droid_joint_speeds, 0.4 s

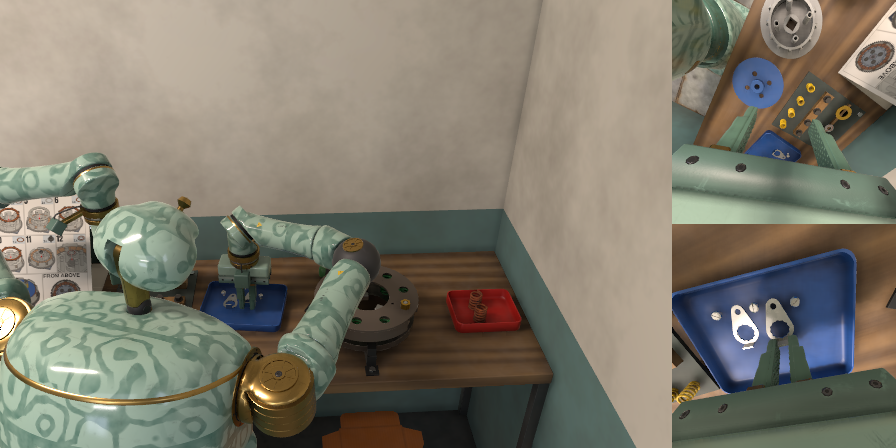R joints 116 13 -99 91 -112 100 34, 524 -10 29, 0 0 -100, 22 -98 0, 13. L joints 139 53 -81 131 -98 127 -12, 359 200 205, 0 0 -100, 77 64 0, 66. Torso joints 169. Base. Camera -513 -494 991, 81 22 -55, 27 -96 2

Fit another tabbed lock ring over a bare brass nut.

[0.13, 0.00, 0.05, -0.02, 0.08, 0.11, -0.08, 1.00, 0.00, 0.00, 0.00, 0.00, 0.00, 0.00, 0.00, 0.40, 0.000, 0.000, 0.000, 0.000]
